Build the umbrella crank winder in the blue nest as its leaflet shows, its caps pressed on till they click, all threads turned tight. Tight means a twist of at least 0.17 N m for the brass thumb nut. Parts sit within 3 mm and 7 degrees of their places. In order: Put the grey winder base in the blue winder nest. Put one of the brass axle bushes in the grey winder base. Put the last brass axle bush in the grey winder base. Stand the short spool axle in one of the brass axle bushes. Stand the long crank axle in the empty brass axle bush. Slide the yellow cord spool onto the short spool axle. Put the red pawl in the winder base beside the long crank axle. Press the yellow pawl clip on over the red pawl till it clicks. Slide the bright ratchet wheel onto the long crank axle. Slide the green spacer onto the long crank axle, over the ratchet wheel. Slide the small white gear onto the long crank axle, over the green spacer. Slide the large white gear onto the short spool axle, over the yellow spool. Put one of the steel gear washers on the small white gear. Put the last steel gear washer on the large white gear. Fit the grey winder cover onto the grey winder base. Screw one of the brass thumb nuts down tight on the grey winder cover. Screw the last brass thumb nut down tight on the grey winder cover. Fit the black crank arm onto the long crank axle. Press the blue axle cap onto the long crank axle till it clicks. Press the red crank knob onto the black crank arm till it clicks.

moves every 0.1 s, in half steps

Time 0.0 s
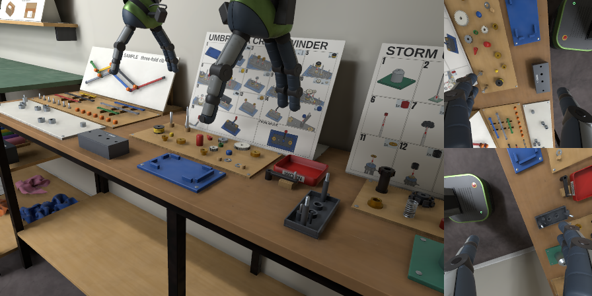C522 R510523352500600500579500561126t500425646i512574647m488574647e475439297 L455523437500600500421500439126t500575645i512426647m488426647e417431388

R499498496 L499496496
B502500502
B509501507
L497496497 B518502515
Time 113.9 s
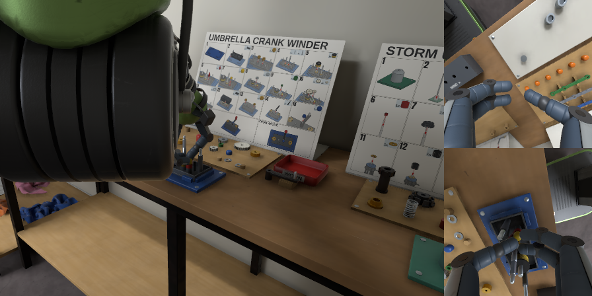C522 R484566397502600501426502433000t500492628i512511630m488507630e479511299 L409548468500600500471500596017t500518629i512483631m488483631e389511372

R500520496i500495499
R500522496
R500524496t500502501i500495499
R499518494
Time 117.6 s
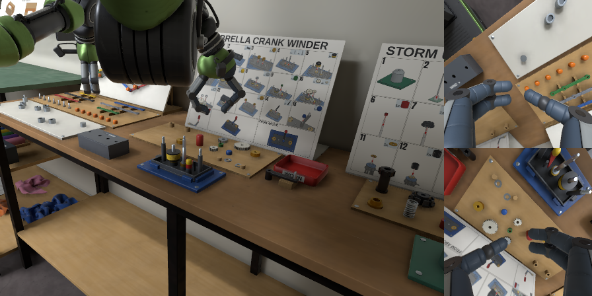C522 R498549435500600500402500480030t500476629i512523631m488523631e479503343 L409548468500600500471500596017t500518629i512483631m488483631e389511372

R536510596502544499500
R532524582502540499500
R523552558502526499500
R515572535
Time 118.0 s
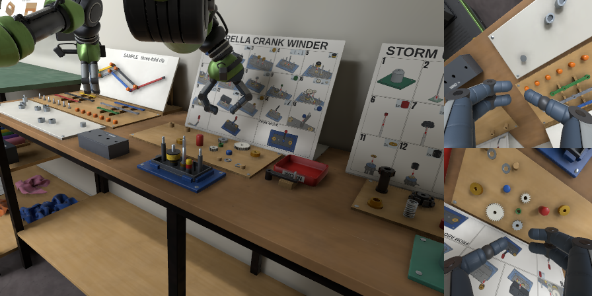C522 R503554449500600500400500502030t500476629i512523631m488523631e481492362 L409548469500600500471500596017t500518629i512483631m488483631e389511371

R506574515
R502558504
R501532497
R500514496
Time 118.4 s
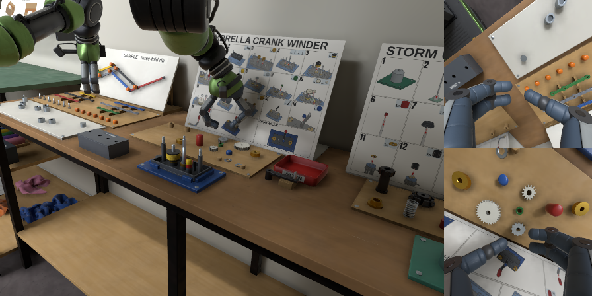C522 R504564450500600500400500502030t500476629i512523631m488523631e481489366 L409548468500600500471500596017t500518629i512483631m488483631e389511371

hold
R500500496500502500500
hold
hold
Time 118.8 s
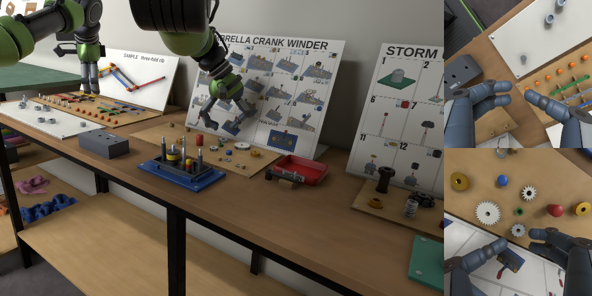C522 R504564450500600500400500503030t500476629i512523631m488523631e481489366 L409548468500600500471500596017t500518629i512483631m488483631e389511371

R499510498
R498520496
R498530496
R498532496
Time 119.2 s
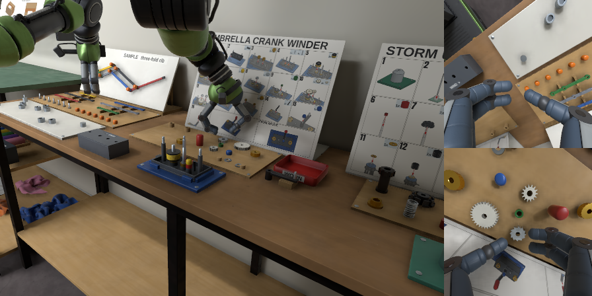C522 R503568450500600500400500503030t500476629i512523631m488523631e481488367 L409548468500600500471500596017t500518629i512483631m488483631e389511371

R499528498
R499524498
hold
hold
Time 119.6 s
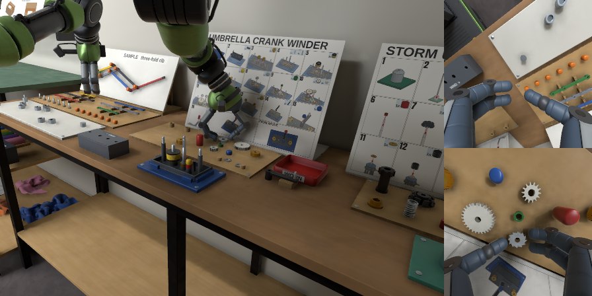C522 R503572450500600500400500503030t500476629i512523631m488523631e481486369 L409548469500600500471500596017t500518629i512483631m488483631e389511371

R501500497
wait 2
Rt500504500i500496500m500496500
Rt500505500i500495500m500495500
Ri500495500m500495500
Rt500505500i500495500m500495500
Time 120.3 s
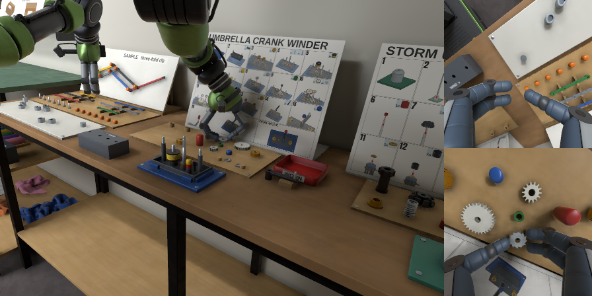C522 R503572450500600500400500503022t500480629i512519631m488519631e481486369 L409548468500600500471500596017t500518629i512483631m488483631e389511371

Rt500505500i500495500m500495500
Rt500505500i500495500m500498500
Rt500500499i500499499
Rt500502498i500498498m500498498
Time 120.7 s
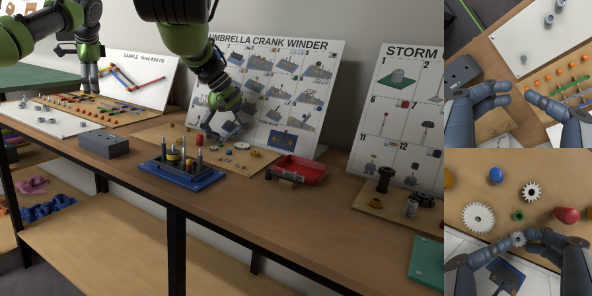C522 R503572450501600500400501503016t500484629i512517632m488517631e481486369 L409548468500600500471500596017t500518629i512483631m488483631e389511371

R500498496t500501499
R501484497501496502500t500502500i500497499m500497499
R498468495501492502500
R488456479500480500500
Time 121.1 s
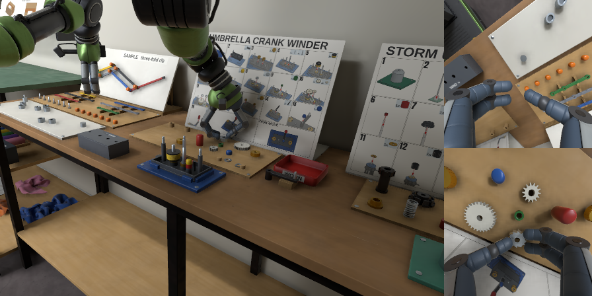C522 R503570450500600500400500501015t500483629i512516630m488516630e481488367 L409548469500600500471500596017t500518629i512483631m488483631e389511371

R478454455500468500500i500498499m500498499
R466456434500460500500
R460460419500456500500
R457464414500454500500
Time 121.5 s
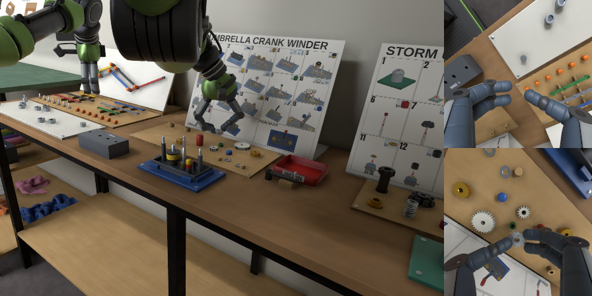C522 R498563441500600500402500480015t500483629i512515630m488515630e479500351 L409548468500600500471500596017t500518629i512483631m488483631e389511371

R457468412500454500500t500503498i500499500
R457468412500454500500
R454468411500454500500
R454468411500454500500
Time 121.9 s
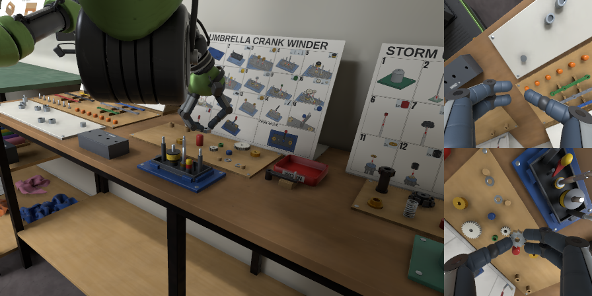C522 R490557426500600501411500454015t500483629i512516631m488516631e478508331 L409548468500600500471500596017t500518629i512483631m488483631e389511372

R455468413498454501500
R455470413498456501500
R456470416500456500500
R465474430500464500500
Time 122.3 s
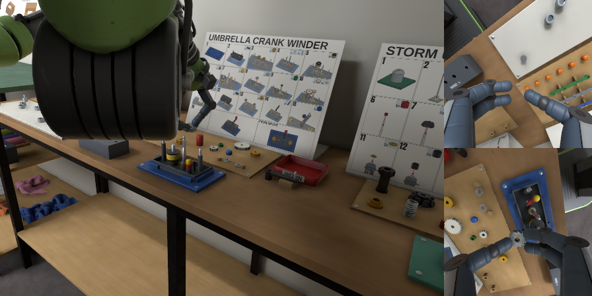C522 R482552411500600500427500431015t500483629i512516631m488516631e478511314 L409548468500600500471500596017t500518629i512483631m488483631e389511372

R474480446500472500500
R484488468
hold
R498498496
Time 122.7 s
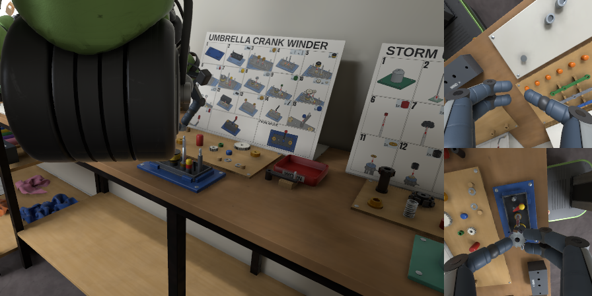C522 R479549404500600501436501423015t500483629i512516631m488516631e478511306 L409548468500600500471500596017t500518629i512483631m488483631e389511372

hold
hold
R507502490501500497500
R512504484504498494500t500503498m500499500
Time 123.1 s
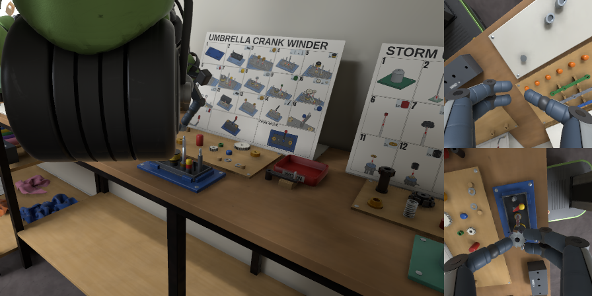C522 R479549404501600500436501423015t500483629i512516631m488516631e478511306 L409548468500600500471500596017t500518629i512483631m488483631e389511372

R516506482505498491500
R511508486
R507510490503500497500
R502512495
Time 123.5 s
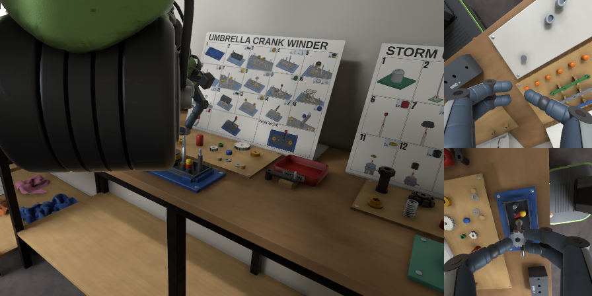C522 R481551402504600503437505422015t500484628i512516631m488516631e479511302 L409548468500600500471500596017t500518629i512483631m488483631e389511372

R501512497
R499510498
hold
hold
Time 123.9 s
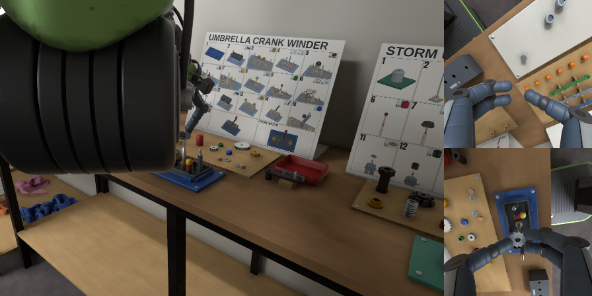C522 R481553401504600503437505423015t500484628i512516631m488516631e479511302 L409548468500600500471500596017t500518629i512483631m488483631e389511372

hold
R500512500
R500526500
R501540497
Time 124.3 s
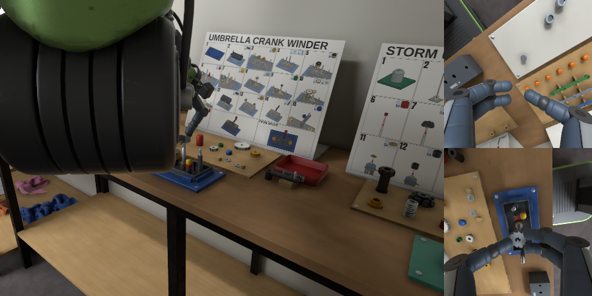C522 R481556402504600503437505423015t500484628i512516631m488516631e479511301 L409548468500600500471500596017t500518629i512483631m488483631e389511372

R501546497
R499550498
R499548498
R499538498
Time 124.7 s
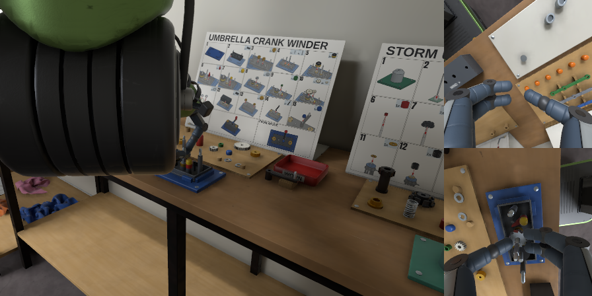C522 R481564402505600503437505423015t500484628i512516631m488516631e479511301 L409548468500600500471500596017t500518629i512483631m488483631e389511372

R499526498
R499514498
hold
hold
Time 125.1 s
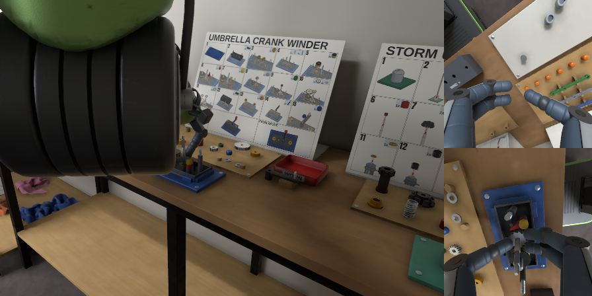C522 R481567402505600503437505423015t500484628i512516631m488516631e479511301 L409548468500600500471500596017t500518629i512483631m488483631e389511372

hold
Rt500501499i500499499
Rt500500501i500499500m500499500
Rt500498500i500502500m500502500
Rt500497500i500503500m500503500
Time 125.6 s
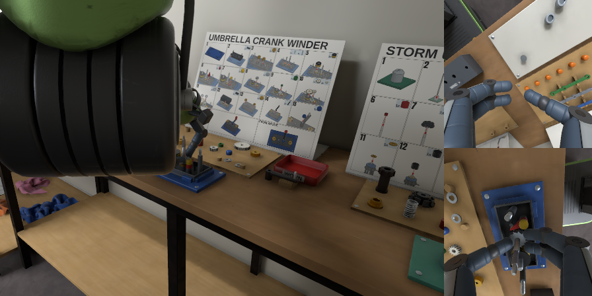C522 R481567402504600503437505423016t500483629i512516631m488516631e479511301 L409548468500600500471500596017t500518629i512483631m488483631e389511372

Rt500497500i500504500m500504500
Ri500503500m500503500
hold
Rt500498501
hold
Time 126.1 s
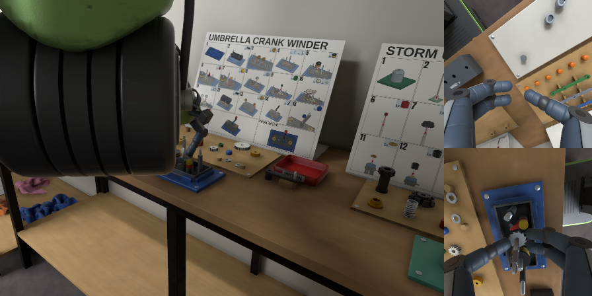C522 R481567402504600503437505423023t500480629i512520631m488520631e479511301 L409548468500600500471500596017t500518629i512483631m488483631e389511372

hold
Rm500500499
hold
R502490499
R501474497
R499456498
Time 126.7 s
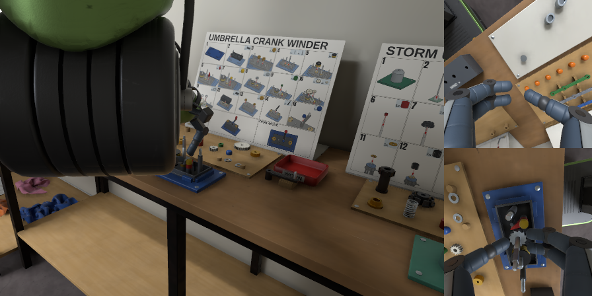C522 R482565402504600503437505423024t500479629i512520631m488520630e479511301 L409548468500600500471500596017t500518629i512483631m488483631e389511372

R499444498
R499438498
R499436498500502500500
R507442510500514500500
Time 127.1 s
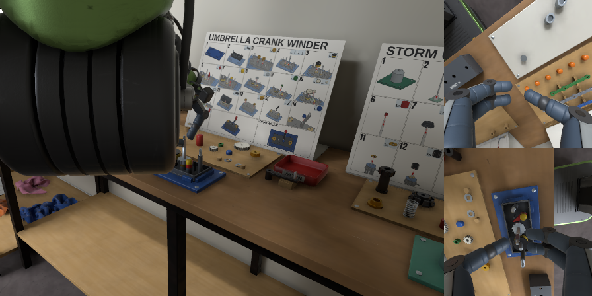C522 R481555401504600503437505423024t500479629i512520631m488520630e479511301 L409548468500600500471500596017t500518629i512483631m488483631e389511372

R516450530500536500500
R530464557501556502500
R542480580499568503500
R550492594499574503500
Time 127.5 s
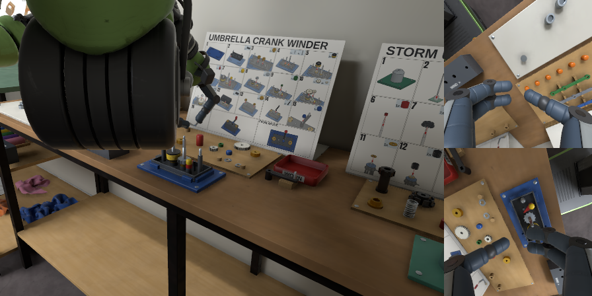C522 R486549410504600502418504443024t500479629i512520631m488520630e478511315 L409548468500600500471500596017t500518629i512483631m488483631e389511372

R553496601501576502500
R553498601501576502500
R553496601501574502500
R551504596501574502500
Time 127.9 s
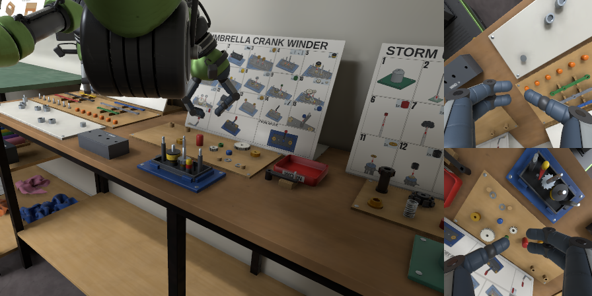C522 R495549428503600500401503486024t500479629i512520631m488520630e478505340 L409548469500600500471500596017t500518629i512483631m488483631e389511372

R547516586502576504500
R538536566502576504500
R527560545501576502500
R514570522501568502500
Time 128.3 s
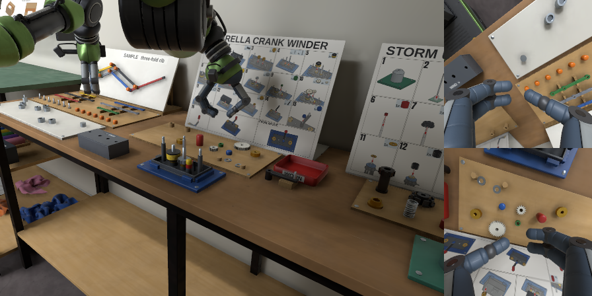C522 R502554441500600500405501531024t500479629i512520631m488520630e481493360 L409548469500600500471500596017t500518629i512483631m488483631e389511371

R505566507501554502500
R502548499503536501500
R503526497
hold
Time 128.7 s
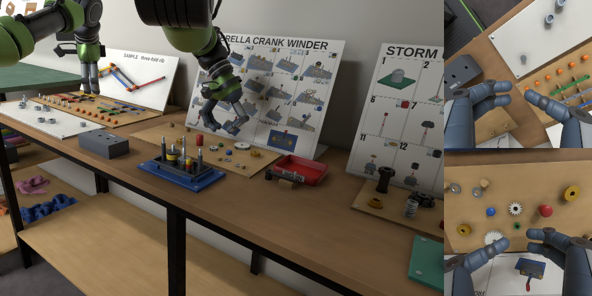C522 R503564443500600500416500554024t500479629i512520631m488520630e482487368 L409548469500600500471500596017t500518629i512483631m488483631e389511371

R501500497500502500500
hold
hold
hold
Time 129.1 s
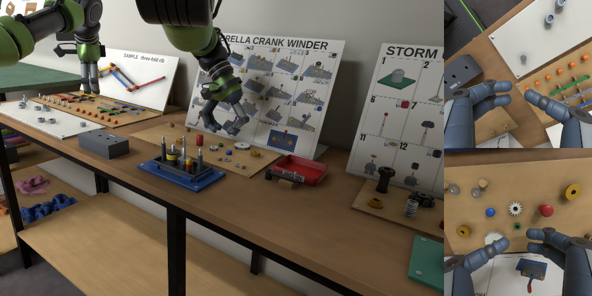C522 R503564443500600500417500555024t500479629i512520631m488520630e483487368 L409548468500600500471500596017t500518629i512483631m488483631e389511371

R498504496500502500500t500501500i500499499
R500508496500504500500t500503499i500497499m500498500
R500510496500506500500t500501500i500499499m500499500
R500510496500506500500t500502499i500498499m500498499
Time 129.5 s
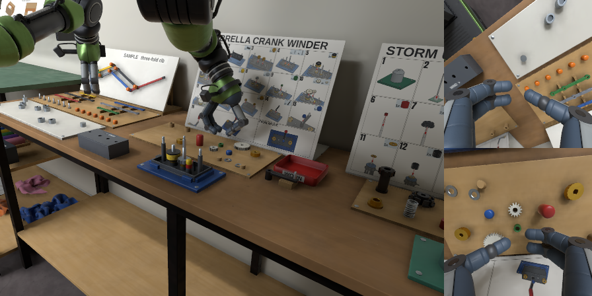C522 R503566442500600500418500557021t500481629i512518630m488519630e483486369 L409548468500600500471500596017t500518629i512483631m488483631e389511371

R499510498500508500500t500502500i500498500m500497500
R499512498t500501500i500499500m500499500
R498516496502506499500t500502499i500498500m500499500
R500522496t500501500i500499500
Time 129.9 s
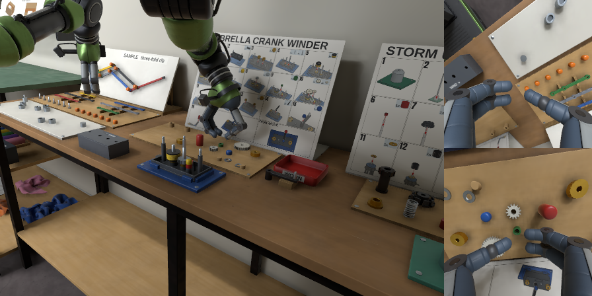C522 R502569442500600500420500560018t500483628i512517630m488518630e483484371 L409548469500600500471500596017t500518629i512483631m488483631e389511371

R500524496t500502499m500498499
R501522497t500500501m500499500
R501514497t500499501m500499501
R499506498m500500501
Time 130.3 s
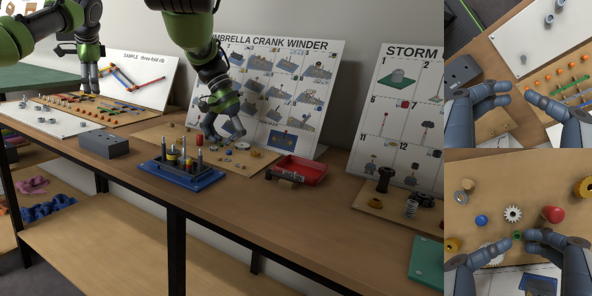C522 R502572442500600500421500561017t500483629i512516630m488517630e483482373 L409548469500600500471500596017t500518629i512483631m488483631e389511371

hold
hold
hold
Rt500504500i500496500m500496500
Rt500505500m500495500
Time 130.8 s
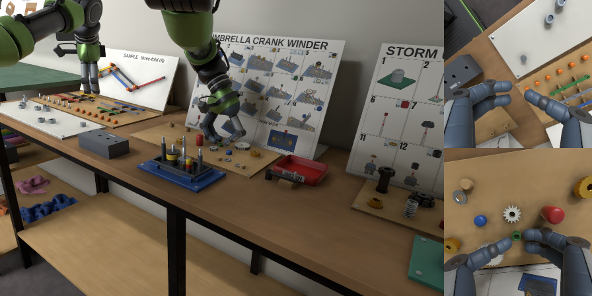C522 R502572442500600500421500561014t500484629i512515630m488515631e483482374 L409548468500600500471500596017t500518629i512483631m488483631e389511371

Rt500505500i500496500m500495500
Rt500505500i500496500m500495500
Rt500505500i500496500m500495500
Rt500505500i500496500m500495500
